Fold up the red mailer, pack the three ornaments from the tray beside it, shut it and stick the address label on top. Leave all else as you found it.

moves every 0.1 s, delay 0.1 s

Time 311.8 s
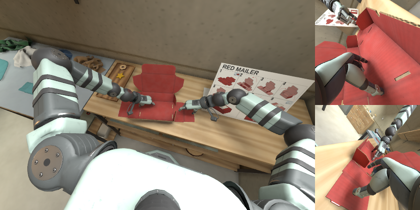C560 R541656323486599503403486520048t513498604i513581604m505537563r492534555e606585267 L481667341499598518401502485058t512510603i513417605m505463563r492466555e415563323 E518562

R496481499499505495500e502493500 L495474499t500485489i500513488
R493482498500505495500 L497463500500499499500t500489488i500508489
R484488499501505496500 L487465501499495497500t500493499i500506499m500500499
R471495502502506497500 L475473504498491494500t501483497i502515496m500500497r500500498
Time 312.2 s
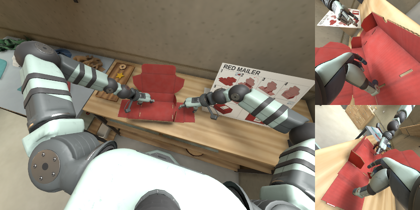C561 R540648322493600502404493527048t513498604i513581604m505537563r492534555e607582265 L479657340498599517401501484033t513493594i513430594m505463563r492466555e412555318 E518562

R459500504502509497500 L464485505498487491500t500499498i500500498m500501500r500501500
R452500505503510496500 L458494504498486489500t500498499i500502498m500501500e453519460
R450499505503510496500e470508526 L455497503497485489500t500506498i499493499m500500502r500500501
R452499505503510496500e467508526 L456497502497485490500t500504498i500496499
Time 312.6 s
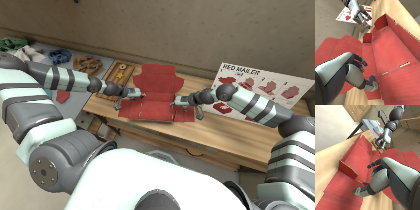C561 R525647325499600505407497537048t513498604i513581604m505537563r492534555e600582273 L466650342507599514406511468023t513485592i513436592m505464562r492467555e394556304 E517562

R461503503503509497500 L467498500498488492500i500496499e474522460
R470505502503507498500 L477499499498491493500e490503481
R476508503502505498500 L480498500499493495500
R483518502502504499500 L486499499499495497500
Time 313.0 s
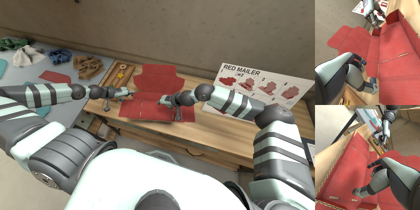C561 R508648327505599509413500549048t513498604i513581604m505537563r492534555e589586283 L452649343518598513416522451029t513489590i513432591m505463563r492466555e382564289 E518562

R490526500
R496530499501501500500
R499529499
R501524499
